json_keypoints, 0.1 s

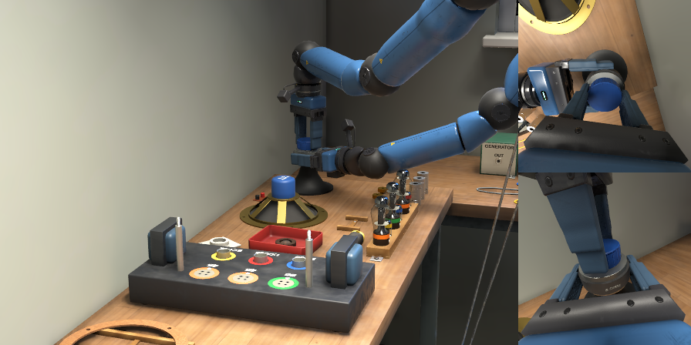R 683 88 88, 99 7 -9, 7 -100 0, 78. L 680 87 127, 0 0 -100, 99 -12 0, 55. Base. Camera -924 1567 643, 75 -61 -26, -64 -77 -2
{"right": {"points": [563.8, 80.2, 98.4, 679.7, 136.8, 87.7, 686.3, 39.5, 87.7]}, "left": {"points": [680.1, 87.6, 246.6, 717.1, 82.6, 126.6, 642.9, 91.9, 126.6]}, "base": [0.0, 0.0, 0.000]}

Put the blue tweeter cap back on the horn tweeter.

{"right": {"points": [564.0, 80.1, 98.5, 680.4, 131.7, 88.3, 686.2, 44.4, 88.4]}, "left": {"points": [680.2, 87.9, 246.2, 706.6, 69.4, 126.2, 653.2, 105.9, 126.2]}}
